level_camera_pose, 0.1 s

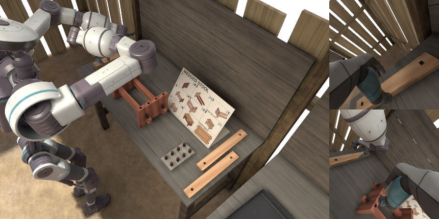R -369 1023 1170, 18 97 -14, 63 0 78, 16, tips 21 32 153, 23 84 155, 8 54 93. L -373 1242 1534, -11 99 -8, 58 0 -81, 68, tips 21 -13 153, 30 -102 155, 6 -102 154. Base. Camera 1323, 0 79 61, 100 0 0
R408756542518597486563500578016t500500500i500500500m500500500 L407811633489599492558500419068t500500500i500500500m500500500 B500500500

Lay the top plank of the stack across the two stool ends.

hold
